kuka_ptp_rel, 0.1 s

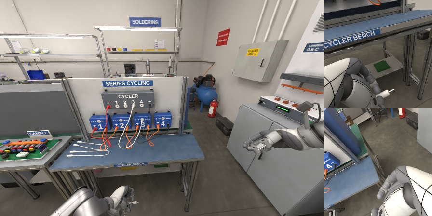R joints 87 126 -95 127 -55 42 -121, 416 -345 1028, 5 82 -58, 77 -40 -50, 10, tips 17 32 122, 18 70 124, 7 47 80, -11 44 72. L joints 7 46 -32 123 -149 56 -125, 442 121 657, -2 -42 -91, -100 6 0, 0, tips 18 -40 123, 20 -60 123, 7 -48 71, -11 -46 63. Torso joints 609. Base. Camera 144 -8 1339, 90 -7 -44, -8 -100 0

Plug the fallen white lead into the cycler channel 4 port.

R: PTP_REL {A1 -2.08, A2 -1.46, A3 0.30, A4 0.59, A5 -1.82, A6 -0.70, A7 4.63}
R: GRIP(11.4)
R: SET_index({index_x 0.1, index_y 1.0, index_z -0.3})
L: PTP_REL {A1 0.34, A2 0.77, A3 0.72, A4 0.90, A5 1.68, A6 0.23, A7 0.46}
